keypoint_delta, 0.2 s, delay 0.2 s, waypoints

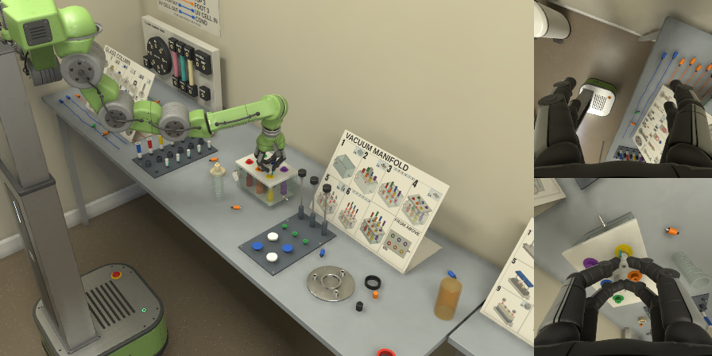R 7 1055 1575, -5 98 19, -95 1 -31, 5, tips 18 -9 145, 18 12 145, -18 5 143, -18 -4 143. L -1029 920 2169, 0 100 -1, 54 0 84, 126, tips 18 74 147, 18 -74 147, -18 -74 147, -18 74 147. Base. Camera 1204, 0 58 82, 100 0 0

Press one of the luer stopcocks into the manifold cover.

R499513499494501500503500503t500533477i500452462m500460467r500539467 L502499500499500499498500500 B500500500
